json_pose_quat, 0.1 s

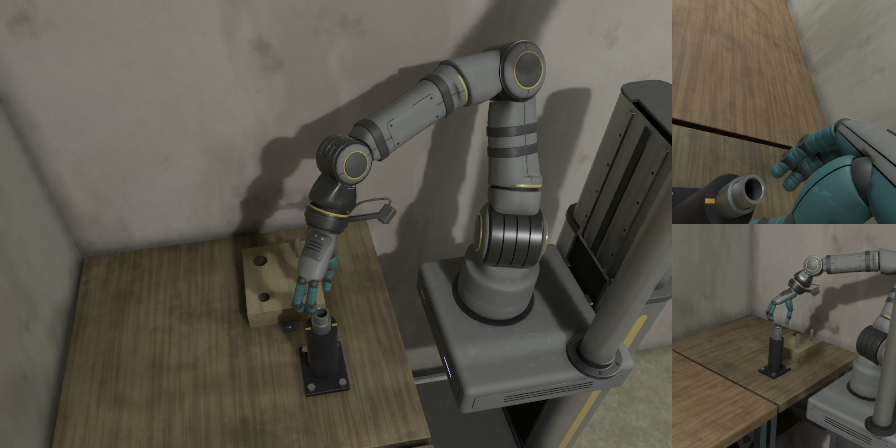R 393 71 1012, 0 1 -100, 63 78 1, 36, tips 12 14 105, 18 63 106, 3 62 106. Camera 448 609 1724, -11 -69 -71, -99 17 -1
{"arm": {"position": [0.393, 0.071, 1.012], "rotation": [0.001, -0.334, -0.943, -0.005], "gripper": 0.036, "thumb": [0.012, 0.014, 0.105], "index": [0.018, 0.063, 0.106], "middle": [0.003, 0.062, 0.106]}}

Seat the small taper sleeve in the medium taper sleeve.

{"arm": {"position": [0.396, 0.035, 1.018], "rotation": [0.001, -0.398, -0.917, -0.005], "gripper": 0.040, "thumb": [0.012, 0.012, 0.105], "index": [0.018, 0.065, 0.106], "middle": [0.004, 0.066, 0.106]}}
